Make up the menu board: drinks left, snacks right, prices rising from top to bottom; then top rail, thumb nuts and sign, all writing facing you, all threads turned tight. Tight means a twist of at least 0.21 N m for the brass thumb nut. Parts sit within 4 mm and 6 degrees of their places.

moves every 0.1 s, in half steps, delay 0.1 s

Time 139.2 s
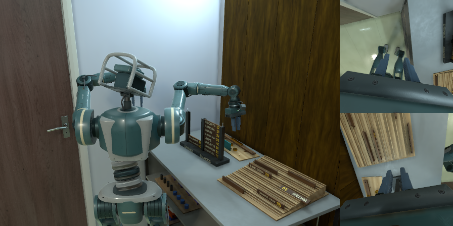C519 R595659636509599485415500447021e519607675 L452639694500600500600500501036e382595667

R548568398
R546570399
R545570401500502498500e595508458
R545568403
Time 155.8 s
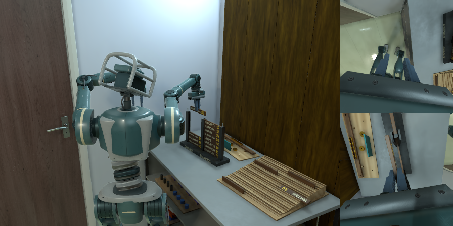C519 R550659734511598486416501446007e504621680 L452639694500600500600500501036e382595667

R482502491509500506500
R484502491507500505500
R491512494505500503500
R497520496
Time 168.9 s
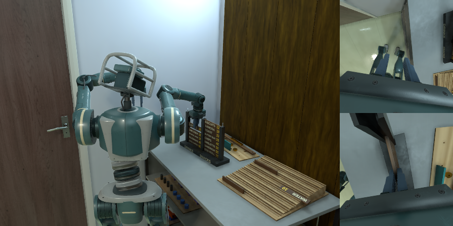C519 R546689732492599515584499553007e495613677 L452639694500600500600500501036e382595667

R500504500
hold
hold
R500500500500500500514
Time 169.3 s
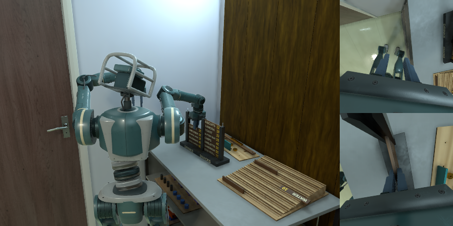C519 R546690733492599515584499554007e495614677 L452639694500600500600500501036e382595667

hold
hold
hold
R500494500
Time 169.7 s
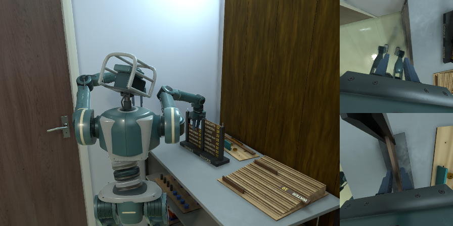C519 R546690733492599515584499554021e495614677 L452639694500600500600500501036e382595667

R500472500
R500446500
R500414500
R500390498
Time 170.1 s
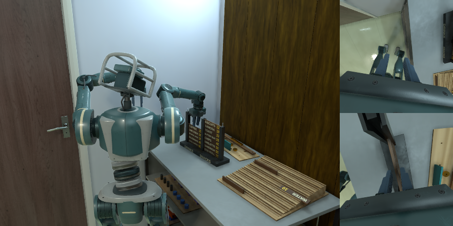C519 R546682732492599515584499553021e495611676 L452639694500600500600500501036e382595667

R505374493500504500500
R510382482500512500500e503444473
R529422443500536500500
R552464404500560502500
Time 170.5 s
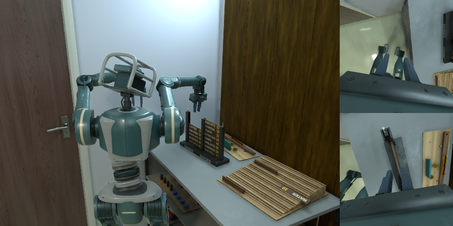C519 R548656729494598516589498546021e495600671 L452639694500600500600500502036e382595667

R560488387500572502500
R564498383500576500500
R563502381498576500500
R563502381498574500500
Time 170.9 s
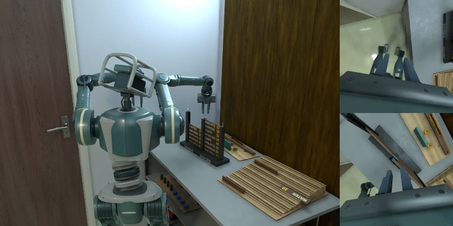C519 R561654704502598518600499494021e490594667 L452639694500600500600500501036e382595667

R563502379498574498500
R563500379498576498500
R563500379498576500500e534494505
R563502379498574500500e546494507
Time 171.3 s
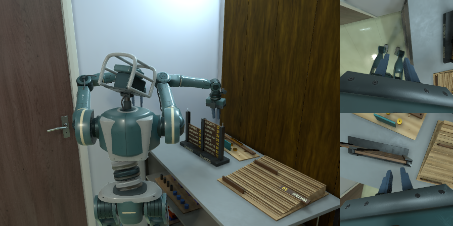C519 R575654674511598514576500435021e494592666 L452639694500600500600500501036e382595667

R563504379498574498500e555498509
R559508380498576498500
R549528382500580500500
R536552386500584500500
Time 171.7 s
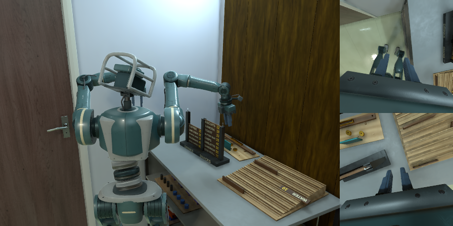C519 R587655650516598506534500406021e504592668 L452639694500600500600500501036e382595667

R518578400498580498500
R501598416498576498500
R492608424498576500500
R491610424500576500500
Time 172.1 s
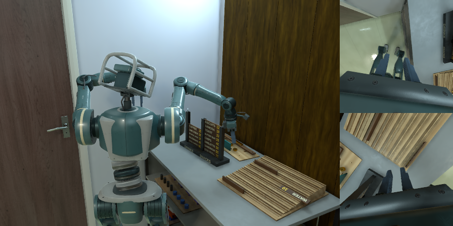C519 R589674629517598495473500404021e518601673 L452639694500600500600500501036e382595667

R491608426500574500500
R489610427498572500500
R489608437498564500500e573554489
R492602451500552498500
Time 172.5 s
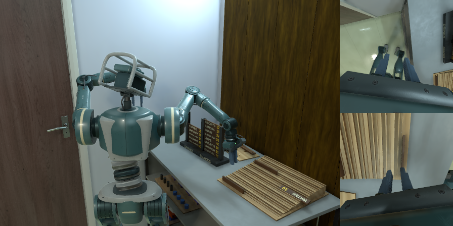C519 R587699613511599487426499433021e534615674 L452639694500600500600500501036e382595667

R496580470500530498500
R498554488500510500500
R498528498
hold
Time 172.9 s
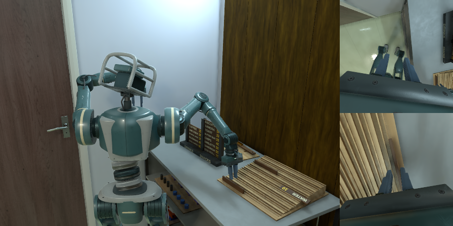C519 R586715607509599485414500449021e545624671 L452639694500600500600500501036e382595667

hold
hold
R502518500
R504538497
R502542498
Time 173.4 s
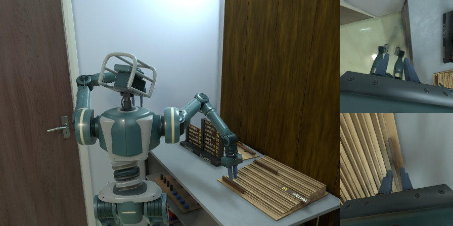C519 R586718607509598485414500448021e547626670 L452639694500600500600500501036e382595667

R500536498500500500479
R500520500
hold
hold
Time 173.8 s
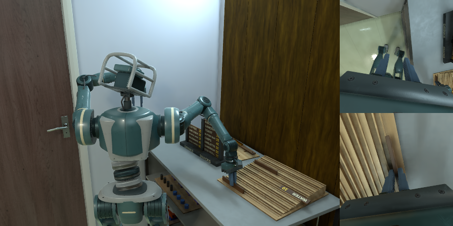C519 R586724607509598485414499448008e549629670 L452639694500600500600500501036e382595667

R500496502
R500476502
R502450500
R500424502500498500500
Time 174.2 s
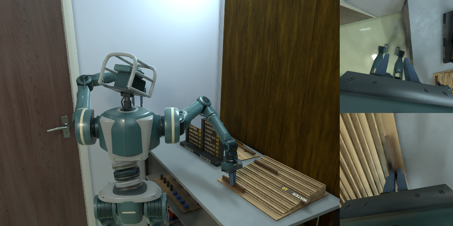C519 R586722607509598485415500448007e548628670 L452639694500600500600500501036e382595667

R500404510500490500500
R505394532500466500500
R509386553500444500500
R509386565500434500500
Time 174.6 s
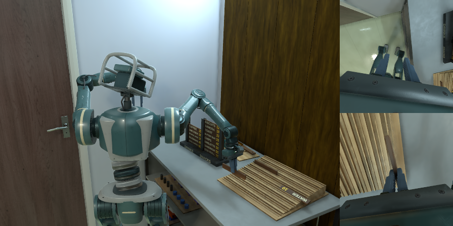C519 R587702610511598486422500438007e539618673 L452639694500600500600500501036e382595667

R508386570500428500500e422434500
R509386572500426500500
R511386571500426500500
R509388572498426500500
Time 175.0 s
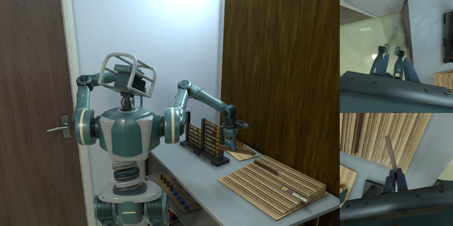C519 R589676625517598494463500407007e522604673 L452639694500600500600500502036e382595667

R505392574498424500500
R490410592500420500500
R470440604500420502500
R452470616500420502500
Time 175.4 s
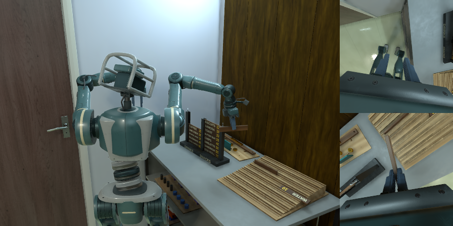C519 R589653642518598503521499402007e509593669 L452639694500600500600500501036e382595667

R439496619502424500500e432492487
R434510618502428500500e436498489
R434510618500428502500e449502490
R434510618500428502500e462506494
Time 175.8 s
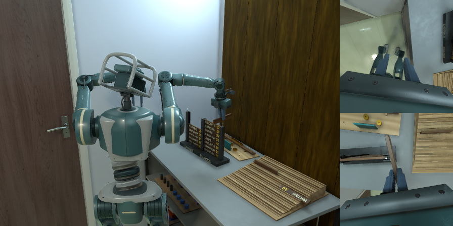C519 R577650668513598512572499431007e494591666 L452639694500600500600500501036e382595667

R434510618502428502500e469508496
R432510618502428500500e478508501
R434510616502430500500e489510504
R434510616500428502500e500512508
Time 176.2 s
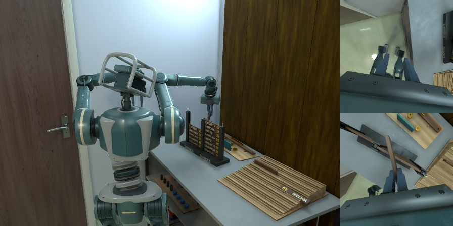C519 R562652694505598517598499480007e487592665 L452638694500600500600500501036e382595667

R434512616500428502500e511514512
R437512611502432502500
R445512597502440500500
R461522567500456500500
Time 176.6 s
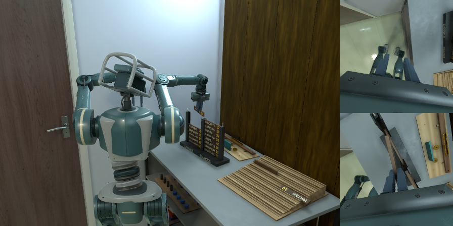C519 R548654720495599516594499534007e489596668 L452639694500600500600500501036e382595667

R481530537500478502500
R495522515502492502500
hold
hold
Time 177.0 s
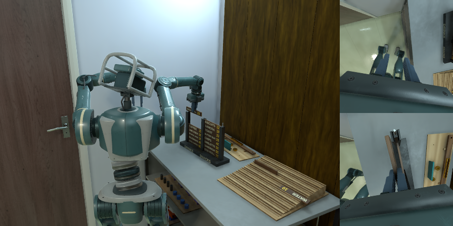C519 R542659730492598515584499554007e491600671 L452639694500600500600500501036e382595667

hold
R511500504495500497500
R518502507491502494500
R518504509489502494500
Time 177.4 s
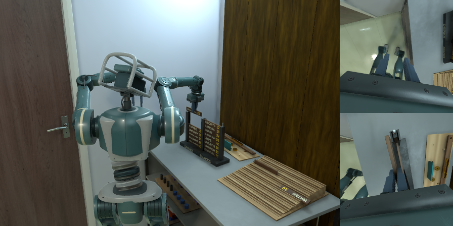C519 R543659730493599514584499554007e492600671 L452639694500600500600500502036e382595667

R516504507491500494500
R509512504
R503518504
R497514505502500502500
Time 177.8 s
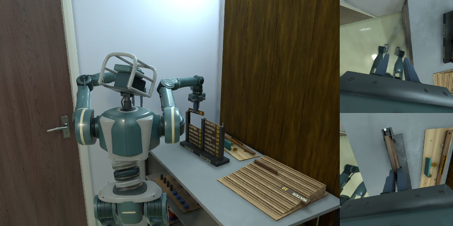C519 R546661732497600507584499554007e496604674 L452639694500600500600500501036e382595667

R495508505505500503500
R496510503509500506500
R500520500512500508500
R502538498507500505500
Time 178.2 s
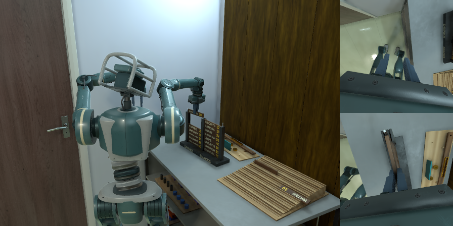C519 R545663733494599511584499554007e495604674 L452639694500600500600500501036e382595667

R502556498
R502570500
R500574500
R500556498
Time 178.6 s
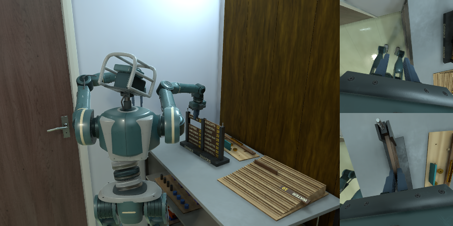C519 R546674733492599514584499554007e495607675 L452639694500600500600500501036e382595667

R500534500
R500514500
hold
hold
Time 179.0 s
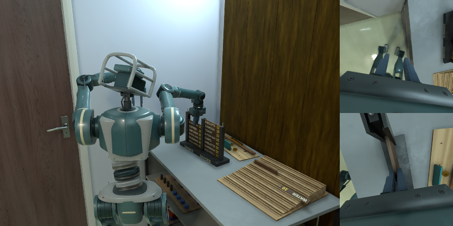C519 R546683732492599515584499554007e495611676 L452639694500600500600500501036e382595667

hold
hold
R500500500500500500514
hold
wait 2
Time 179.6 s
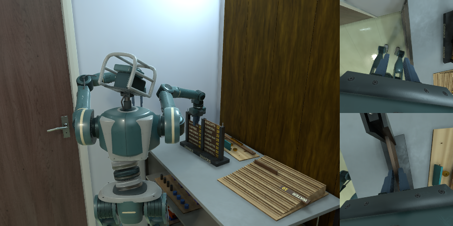C519 R546683732492599515584499554017e495611676 L452639694500600500600500501036e382595667

R500496500
R500472500
R500444500
R500412500
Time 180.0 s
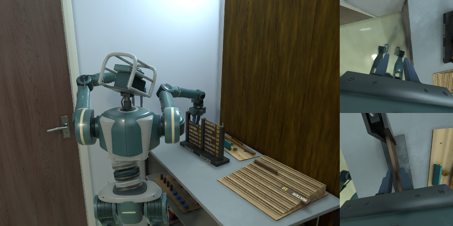C519 R546681732492599514584499554021e495610676 L452639694500600500600500501036e382595667

R503392495
R521396473
R544418446e517446474
R565456421
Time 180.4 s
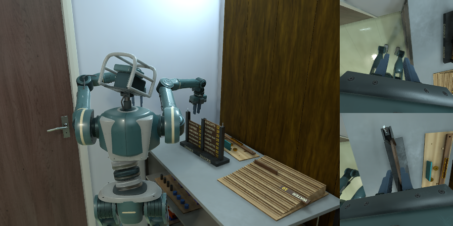C519 R547659730492599515584499554021e495601672 L452639694500600500600500501036e382595667

R580486404
R583500399500502500500
R587500396
R585500397
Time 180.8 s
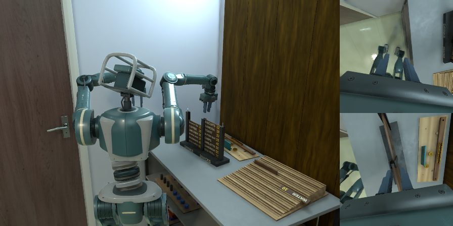C519 R566654707492599515585499553021e504591667 L452639694500600500600500501036e382595667

R585500399
R583500399500500500500
R585500397
R583498397
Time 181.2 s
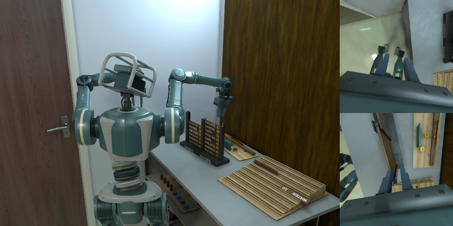C519 R582654686491598515585499553021e514587664 L452639694500600500600500501036e382595667

R585500399
R586510401
R585524407500502500500
R586548421
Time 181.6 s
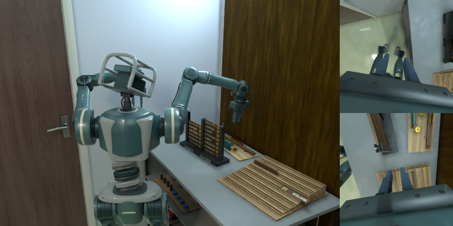C519 R601655664491598515585500553021e532585657 L452639694500600500600500501036e382595667

R583574436
R577592449
R573600458
R573604460500502498500
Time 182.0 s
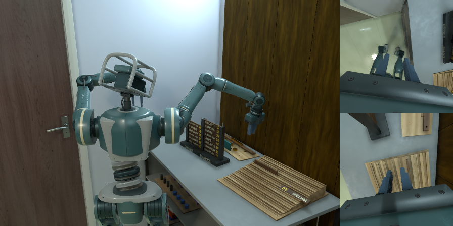C519 R619670648490598515585500552021e553593650 L452639694500600500600500501036e382595667

R572604463
R565602468
R554598473
R532580485
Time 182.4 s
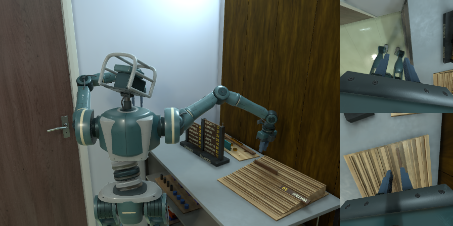C519 R636696638491598515585500552021e574614639 L452639694500600500600500501036e382595667

R512556498
R502528502
hold
R500500502
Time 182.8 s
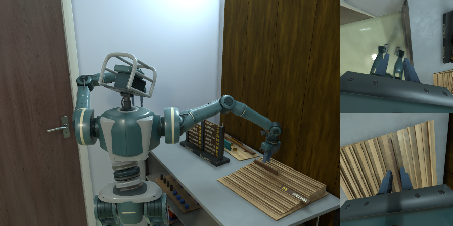C519 R639706637491599515586500552021e576619637 L452639694500600500600500501036e382595667

hold
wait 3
R498500500
hold
hold
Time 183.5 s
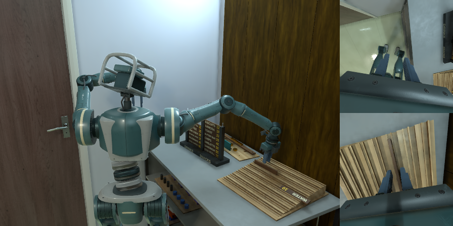C519 R639706637492599515586500552021e576619637 L452639694500600500600500501036e382595667

hold
R500520500
R500538498500502500500
R500542498
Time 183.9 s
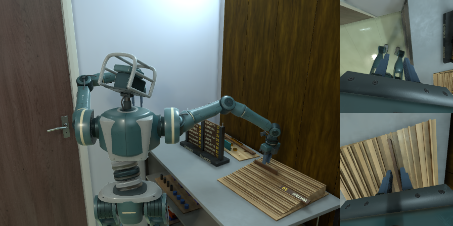C519 R638709637492599515586500552021e576620637 L452639694500600500600500501036e382595667

R500534500500500500479
R500520500
hold
R500500500
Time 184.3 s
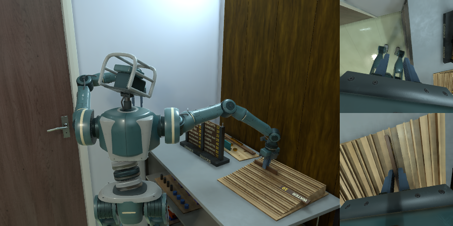C519 R638715637492599515586500551008e578624636 L452639694500600500600500501036e382595667

hold
hold
R500496500
R500476500
R500454500
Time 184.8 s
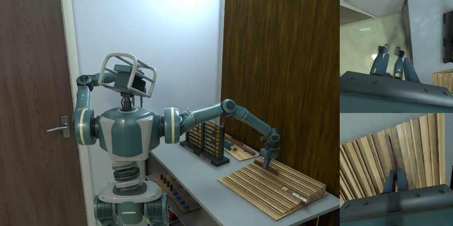C519 R638714637492599515586499551007e578624636 L452639694500600500600500501036e382595667

R496428503500502500500
R491410506498510500500
R473398518498532500500
R453394528500554500500
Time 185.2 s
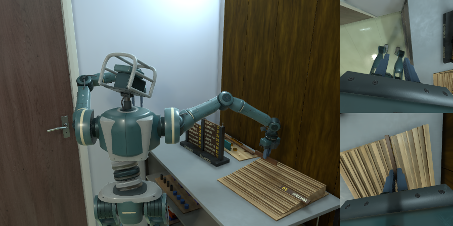C519 R637697638493599515589500545007e574614639 L452639694500600500600500501036e382595667

R440392535500566500500
R436394538500570502500
R436398538500570502500
R438398537500572502500
